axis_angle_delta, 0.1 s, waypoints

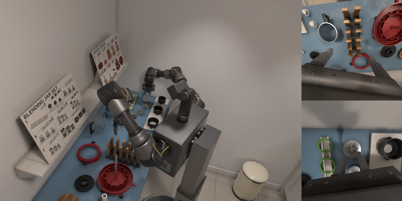R 630 -571 96, 18 -28 -94, -83 -55 1, 32. L 411 81 270, 0 0 -100, 0 100 0, 110. Base. Camera -281 976 1364, 39 -70 -60, -83 -55 10

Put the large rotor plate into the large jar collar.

right position: 0.4 -0.2 -0.9; rotation: -0.07 -1.00 -0.02 0.3
left position: 0.0 -0.1 0.0
base: 0.0 0.0 0.0
